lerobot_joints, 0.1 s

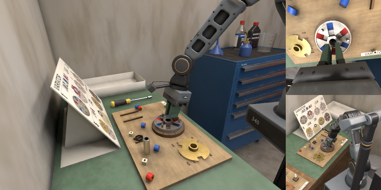R joints 17 27 117 16 26 -48, 487 -103 74, 22 6 -97, 29 -96 0, 14. Torso joints 531. Camera 632 417 403, -7 -90 -42, -99 10 -5
{"j1.pos": 16.6, "j2.pos": 27.1, "j3.pos": 116.7, "j4.pos": 16.3, "j5.pos": 26.0, "j6.pos": -47.5, "grip.pos": 15, "t1.pos": 530.9}

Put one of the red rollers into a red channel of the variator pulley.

{"j1.pos": 16.6, "j2.pos": 28.6, "j3.pos": 116.9, "j4.pos": 17.4, "j5.pos": 24.4, "j6.pos": -48.6, "grip.pos": 11, "t1.pos": 531.0}
